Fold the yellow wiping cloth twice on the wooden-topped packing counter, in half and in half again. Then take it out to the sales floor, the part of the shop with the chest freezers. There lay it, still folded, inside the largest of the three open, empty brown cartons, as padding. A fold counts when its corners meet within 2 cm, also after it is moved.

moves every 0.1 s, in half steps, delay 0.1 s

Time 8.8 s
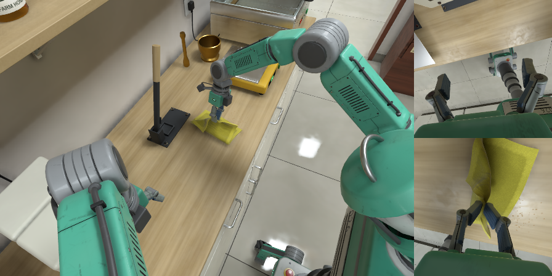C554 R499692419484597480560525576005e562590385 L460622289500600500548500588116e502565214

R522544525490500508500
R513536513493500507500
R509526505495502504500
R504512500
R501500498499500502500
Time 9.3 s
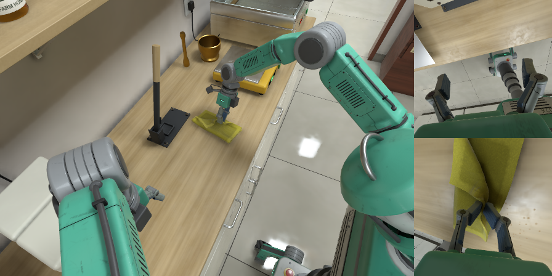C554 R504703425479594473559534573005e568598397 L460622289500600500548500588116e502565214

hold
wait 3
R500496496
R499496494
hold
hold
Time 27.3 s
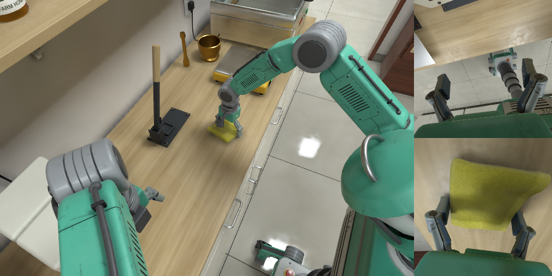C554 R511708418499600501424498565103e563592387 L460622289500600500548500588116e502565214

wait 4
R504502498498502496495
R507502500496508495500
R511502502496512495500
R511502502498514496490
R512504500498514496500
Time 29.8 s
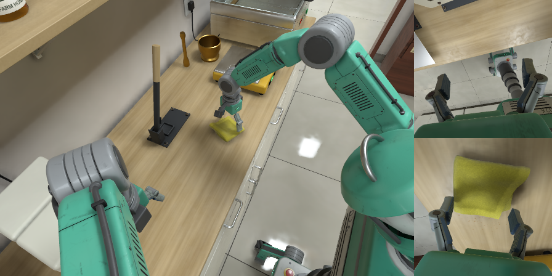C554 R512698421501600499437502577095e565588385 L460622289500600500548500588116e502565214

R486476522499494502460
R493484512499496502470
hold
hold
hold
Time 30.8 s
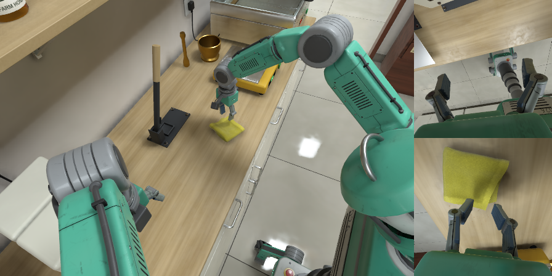C554 R510695425501600499434501575030e566589388 L460622289500600500548500588116e502565214

R508540486502502501500
R503528495
R501516498
R501508498
R501504498
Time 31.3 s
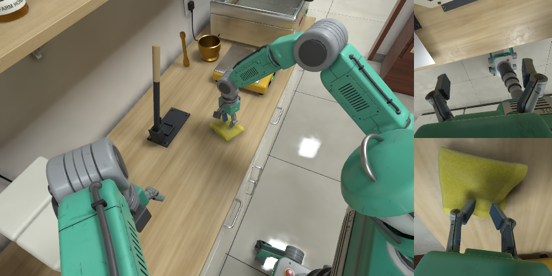C554 R511703423500600500435500576030e564591388 L460622289500600500548500588116e502565214

hold
hold
R503502499
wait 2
R503504499500500500490
R505504496500500500490
R506504494500500500490
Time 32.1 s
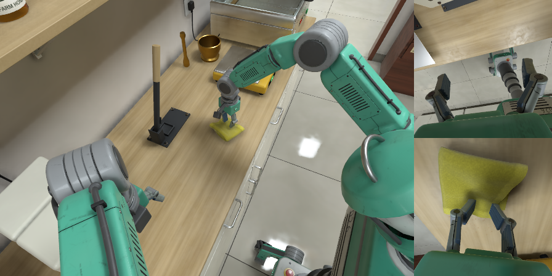C554 R511703423500600500435500576030e564592388 L460622289500600500548500588116e502565214

R507504493
R506502494500500500490
R507504493500500500490
R508504491500500500490
R508504491
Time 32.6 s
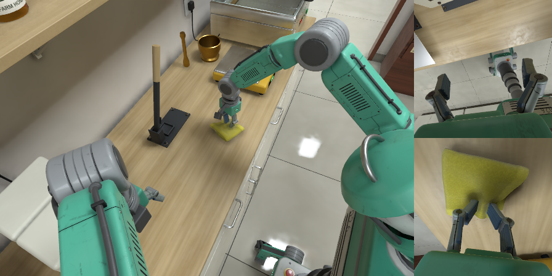C554 R512704422500600501435499576020e564591387 L460622289500600500548500588116e502565214

R507504493
R506504494500500500493
R506506494498500499493
R508504495498500499493
hold
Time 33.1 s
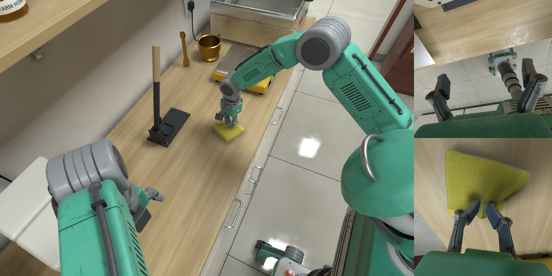C554 R513703421500600501435499576013e564590387 L460622289500600500548500588116e502565214

hold
hold
R504504498500500500494
R504506498500500500495
R504506498501500498495
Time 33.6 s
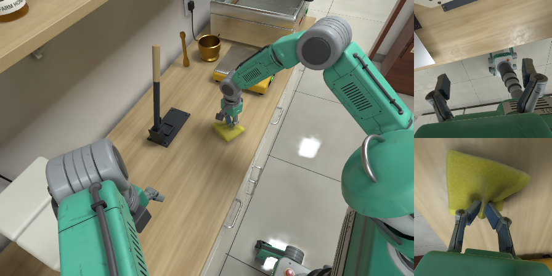C554 R513703421500600501435499576009e565589387 L460622289500600500548500588116e502565214

R503506499501500498495
hold
R501498498
R503498499
R503498499
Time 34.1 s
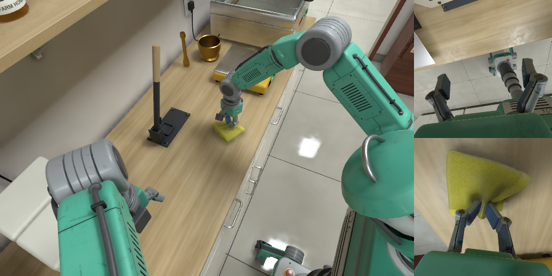C554 R513703421500600501435499576009e564589386 L460622289500600500548500588116e502565214

R504492498
R504486498
R503484499
R503486499
R501490498
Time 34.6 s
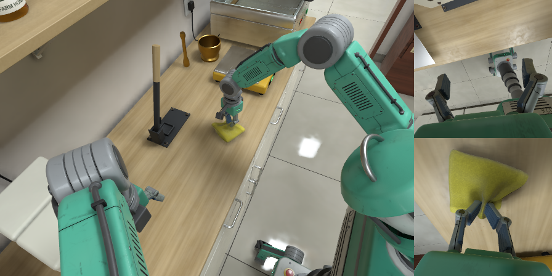C554 R513701421500600501435499576009e565588386 L460622289500600500548500588116e502565214

R501494498
hold
hold
R501492498
R499486497
R498478496
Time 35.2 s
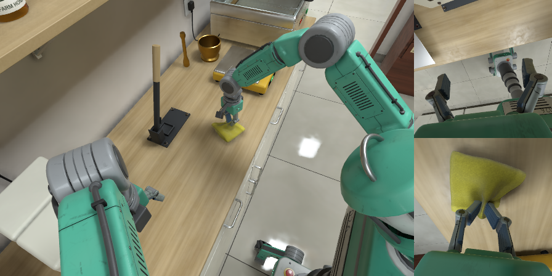C554 R513700421500600501435499576009e565587386 L460622289500600500548500588116e502565214

R499476494
R499478494
R499482497
R499488497
R501494498
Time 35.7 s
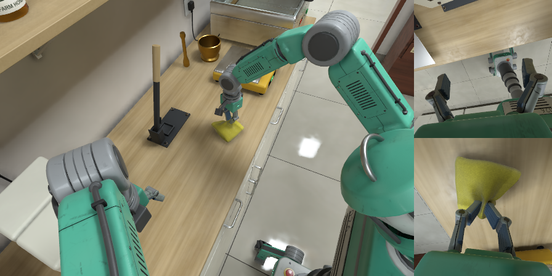C554 R513695420500600501435499576009e567585384 L460622289500600500548500588116e502565214

hold
hold
R500500500507500507500
R499502502517500515500
R497506501524500522500
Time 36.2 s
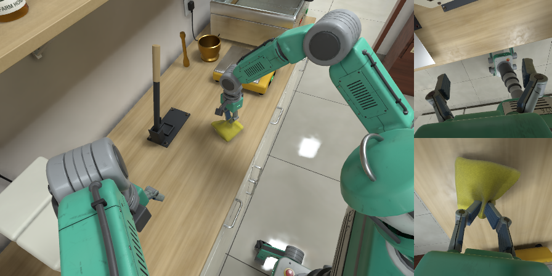C554 R512696421497600504435495576009e567584384 L460622289500600500548500588116e502565214

R498512499529498525500
R501518498524500522500
R505520496517500515500
R505518496511500509500
R505512496509500505500
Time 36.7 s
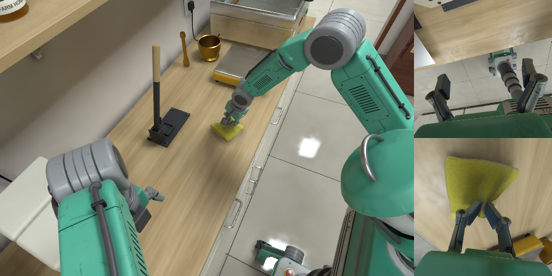C554 R513701421480595523438469572008e565581376 L460622289500600500548500588116e502565214

hold
hold
hold
hold
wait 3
R501498498499500502507
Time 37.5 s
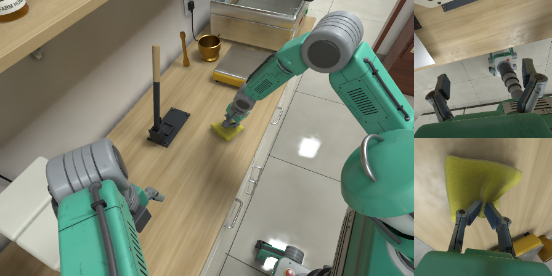C554 R513702420478594526439466571008e563581374 L460622289500600500548500588116e502565214

R500498500499500502510
R500496500
R500494500500500500510
R501492498
R503492499502498501506
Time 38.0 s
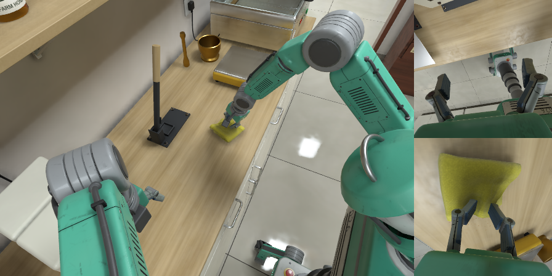C554 R512701421478594525439466572025e564581375 L460622289500600500548500588116e502565214

R503492499
R501490498500500500503
R502484497
R503474495
R501462498496500495500
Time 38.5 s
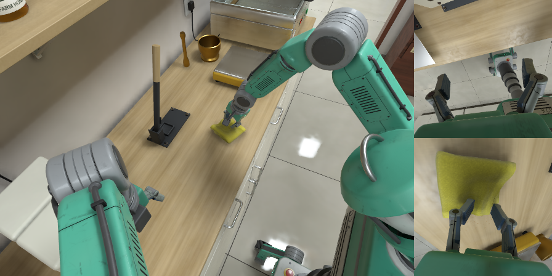C554 R513699420477594525439466571034e565580375 L460622289500600500548500588116e502565214

R495456504487500490500
R483468516477500481500
R475486525467500473503
R474496526469500474503
R483496520477500481503
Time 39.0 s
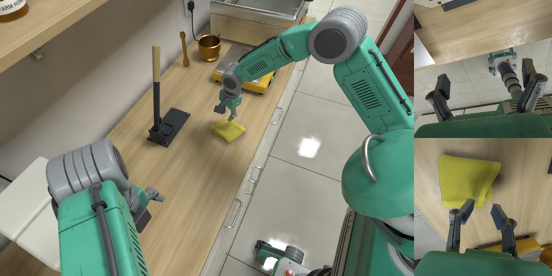C554 R508692424493599507435490575034e568582382 L460622289500600500548500588116e502565214

R493494507487500490500
hold
hold
hold
hold
hold
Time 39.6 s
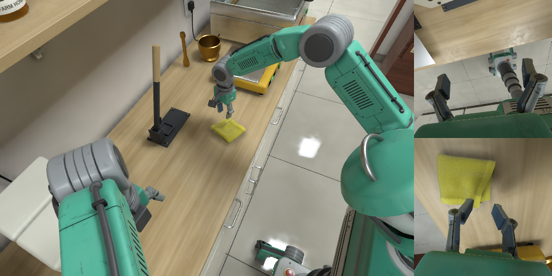C554 R507692426500600499435500576037e566589388 L460622289500600500548500588116e502565214

R507506500498500499489
R520526503496500495500
R529540506493500493500
R531540507493500493500
R523532505494500494500
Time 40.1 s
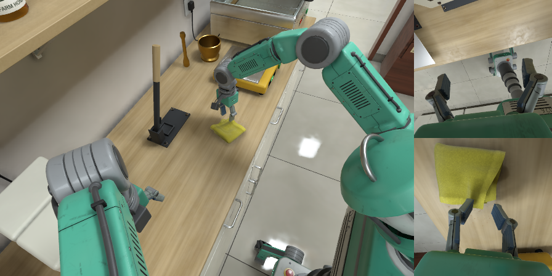C554 R511698427503600495435506576035e566592390 L460622289500600500548500588116e502565214

R512524500
R504514498
R502508497
R502504497
R502504497
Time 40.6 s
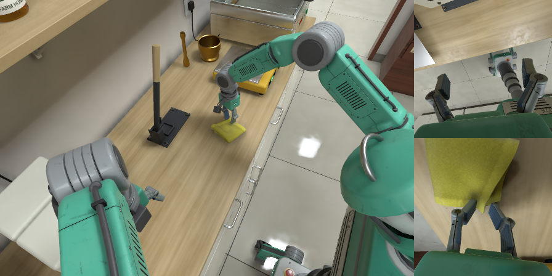C554 R513704428506600494435508575026e565596393 L460622289500600500548500588116e502565214

hold
hold
R501500498
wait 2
R502500497500500500490
R503500495
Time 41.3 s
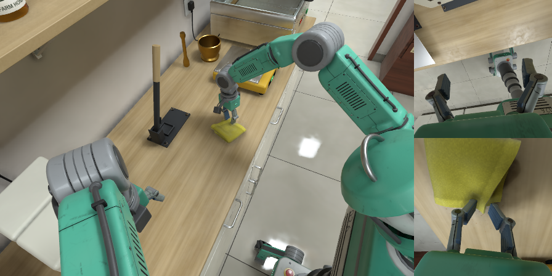C554 R513704428506600493435509575025e565596393 L460622289500600500548500588116e502565214

R506500494502500501490
R507500493
R505500491500500500491
R505502491500500500492
R506500494500500500495
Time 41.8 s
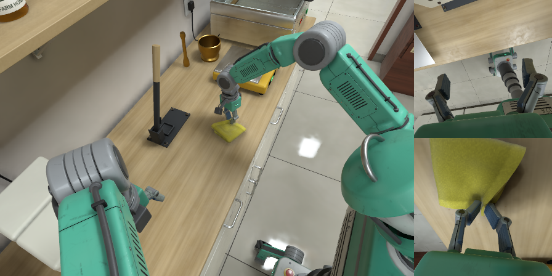C554 R514704427505600494435508575009e565595393 L460622289500600500548500588116e502565214

R506500494500500500495
R506502494500500500495
hold
R503500495
hold
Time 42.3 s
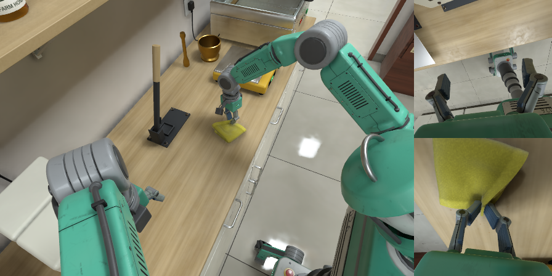C554 R515704426505600494435508576007e566594393 L460622289500600500548500588116e502565214

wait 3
R501494498
R499488497
R498482496
R498476496
R498476496
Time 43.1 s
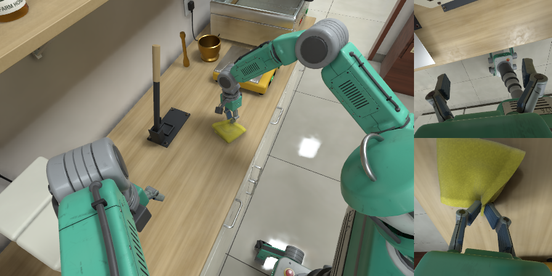C554 R514702426505600494435508576007e566593392 L460622289500600500548500588116e502565214

R499482497
R499488497
hold
hold
hold
R504502498509500505500
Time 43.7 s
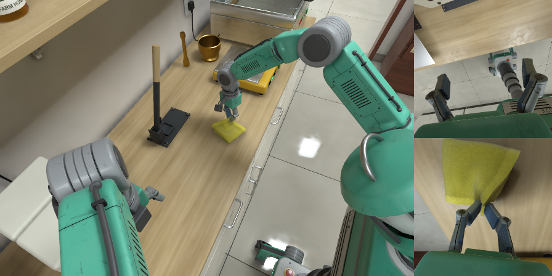C554 R514699425505600494435508576007e567592392 L460622289500600500548500588116e502565214

R506510499516500512504
R505512496518500516500
R504510498518500516512
R502502501513500510500
R498496503505500503512
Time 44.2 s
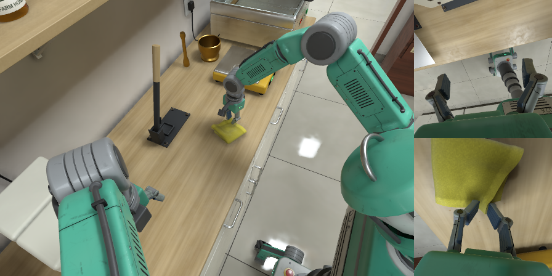C554 R514702426495600506435492576019e568588388 L460622289500600500548500588116e502565214

R497492505
R496490502
R492476502493500493500
R483462504486500489500
R473460502482500487500
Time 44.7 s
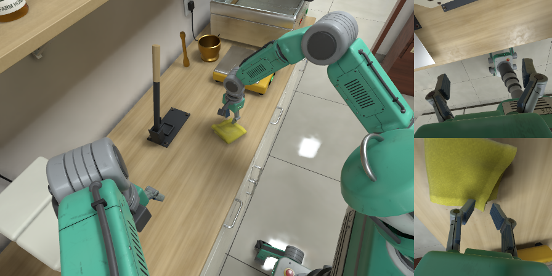C554 R513700427495600506435492576031e568587388 L460622289500600500548500588116e502565214

R465468500483500485503
R466476498488500488500
R474484496491500492500
R486490496
hold
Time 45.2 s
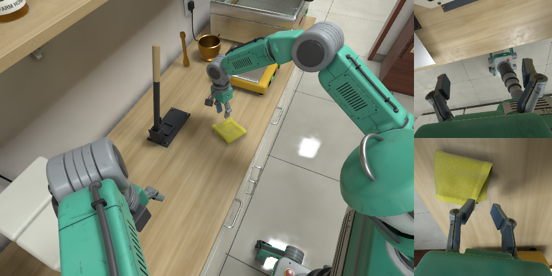C554 R505693427507600493435510576034e563595390 L460622289500600500548500588116e502565214

hold
hold
hold
hold
R504496498501514498500
R504498498501532498497
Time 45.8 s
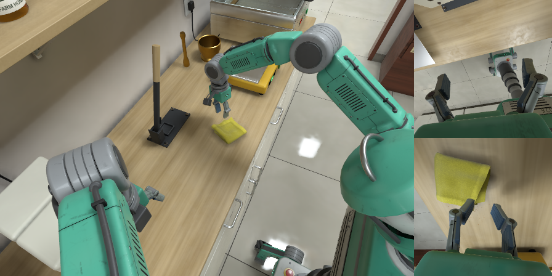C554 R504693427507599492436510576034e563596391 L460622289500600500548500588116e502565214

R503500499504550498500
R504502500505564496500
R504502500505568496500
R504502500507568497496
R506502501507568497500
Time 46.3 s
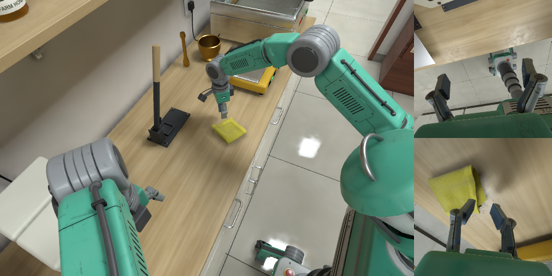C554 R505694428506600492483509598030e560595387 L460622289500600500548500588116e502565214

R506502499505568496500
R506502499505568496500
R504502500505568496500
R506502501505570496500
R506502501504568498497
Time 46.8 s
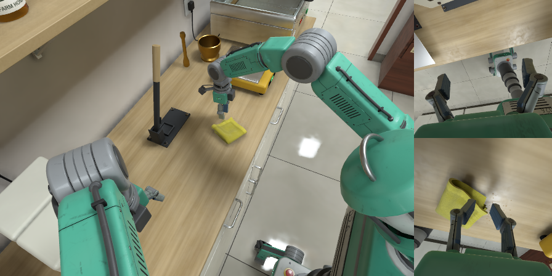C554 R506695428505600494545503589030e556595382 L460622289500600500548500588116e502565214

R504500500504556498500e481512481
R503500499504540498500
R504498498503522499500
hold
hold
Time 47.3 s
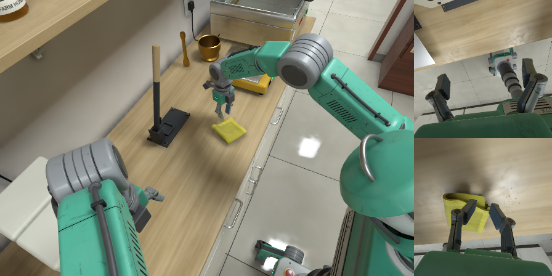C554 R507696429504600495576500565027e553596378 L460622289500600500548500588116e502565214

R501498498
hold
hold
hold
R501510498
R501534498
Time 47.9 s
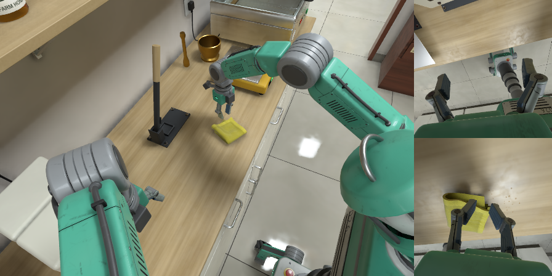C554 R507696429504600495576500565027e553596378 L460622289500600500548500588116e502565214

R501548498499500497500
R503542499
R503528499
R502512497
hold
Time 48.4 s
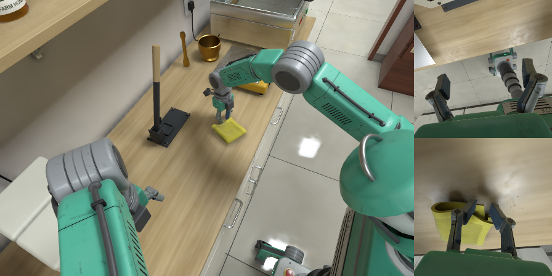C554 R507706429505600494576500566027e551602380 L460622289500600500548500588116e502565214

R503504499
R504502500
hold
hold
R504502498500500500490
R502502497
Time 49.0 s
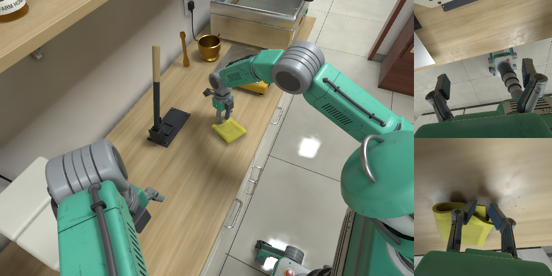C554 R506706429505600494576500566026e551602380 L460622288500600500548500588116e502565214

R499502494501500498490
R497502493501500498490
R497502493500500500491
R497502493500500500494
R497502493500500500495
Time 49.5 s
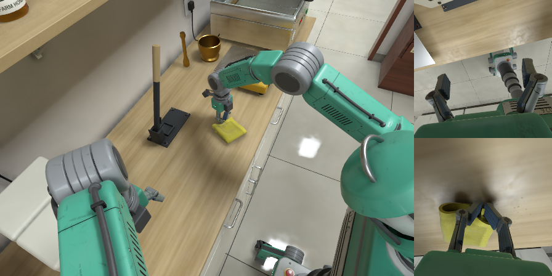C554 R506706428505600494576500565005e550602380 L460622289500600500548500588116e502565214

R499502494
hold
R499502494
hold
hold
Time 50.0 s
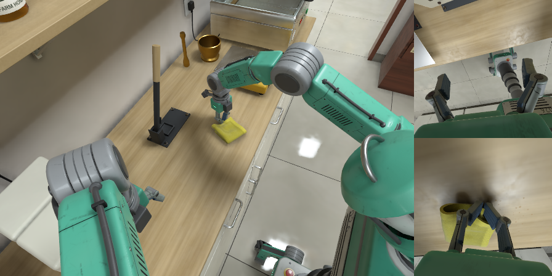C554 R505706427505600495576500565004e550602379 L460622289500600500548500588116e502565214

hold
R501492498
R504484498
R505474496500500500490
R507466497
R506466499
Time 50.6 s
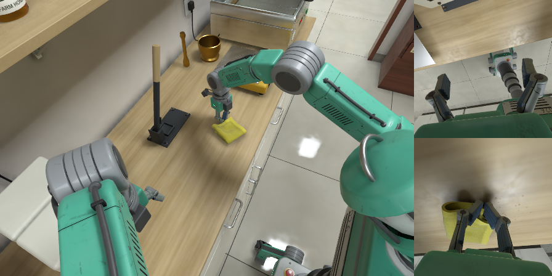C554 R505704427505600494576500565004e551600378 L460622289500600500548500588116e502565214

R506474499
R504486498
hold
hold
R507490497502504501500
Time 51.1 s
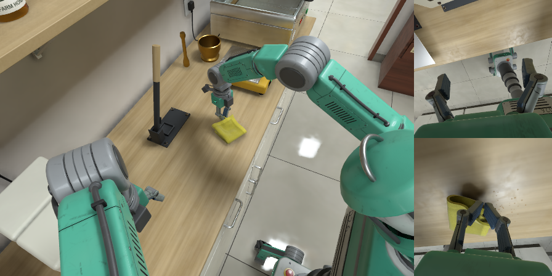C554 R506699427505600494576500565003e552597378 L460622289500600500548500588116e502565214

R513486494503508499500
R517480492504510500500
R522480490503514502500
R526488492503516502500
R529502492503516499500
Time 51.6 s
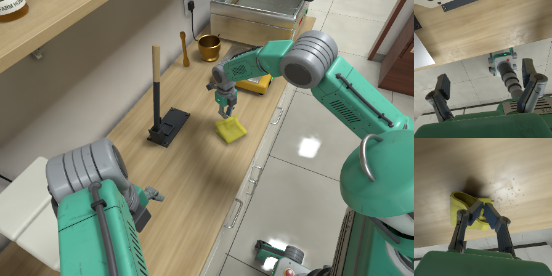C554 R510695426503600496581500558003e554593375 L460622289500600500548500588116e502565214

R522512495503514499500
R513516498502510501500
R505520503
R500520504
R498516503
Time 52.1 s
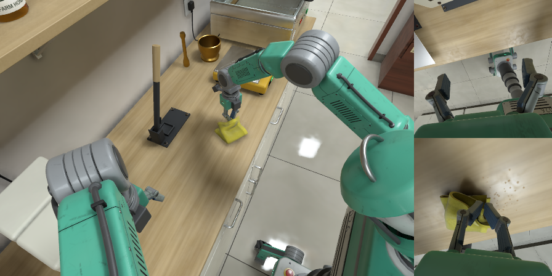C554 R513700425503600497586499551003e554592374 L460622289500600500548500588116e502565214

R499510502
hold
R501498498
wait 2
R503496499500500500510
R504496500500500500513
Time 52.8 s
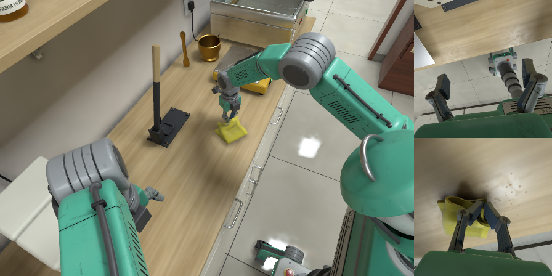C554 R513702426503600498586499551003e553594376 L460622289500600500548500588116e502565214

R508494502
R507494504502500501523
R507492504
R507490504
R504476505
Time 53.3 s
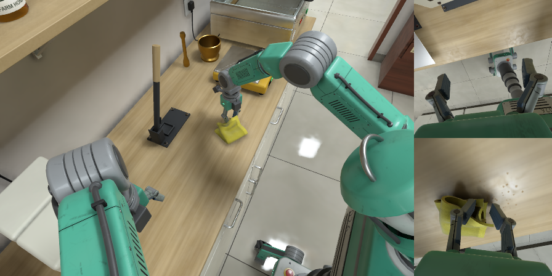C554 R514702427502600498586499551030e554593376 L460622289500600500548500588116e502565214

R500464507499500502506
R493458515501496503500
R490460524503492502504
R490468524503490502500
R490476520503492502500
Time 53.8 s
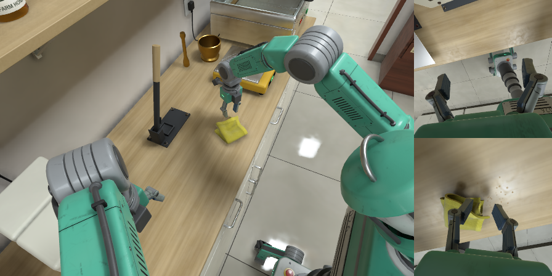C554 R513694431501600499584500554040e556591377 L460622289500600500548500588116e502565214

R494486510
hold
R501496498
hold
R502496497500496500500
R504496493500484500500
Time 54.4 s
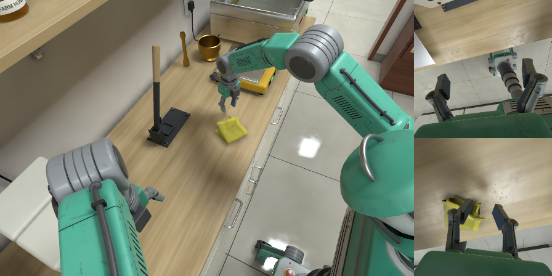C554 R511691434500600500582500557040e557591378 L460622289500600500548500588116e502565214

R508496491500468500497
R514498490500452500500
R517498487499440502496
R516498486501434503500
R516496486502432501500
